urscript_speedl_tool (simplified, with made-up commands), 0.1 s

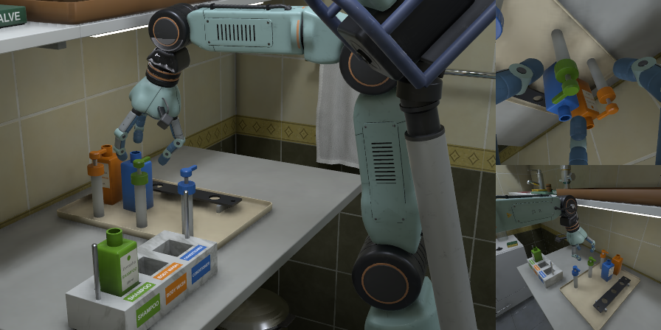R -199 399 1263, -30 93 19, -93 -34 17, 71, tips 0 -43 147, 38 21 147, -38 22 146. Base. Camera 1428, 0 32 95, 100 0 0

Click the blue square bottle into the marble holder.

speedl(in_tool([-0.192, 0.038, 0.099, -0.30, -0.09, -0.14]), a=5)
rq_move(128)
set_thumb([0.000, 0.000, 0.000])
set_index([0.000, 0.000, 0.000])
set_middle([0.000, 0.000, 0.000])
set_base([0.000, 0.000, 0.00])
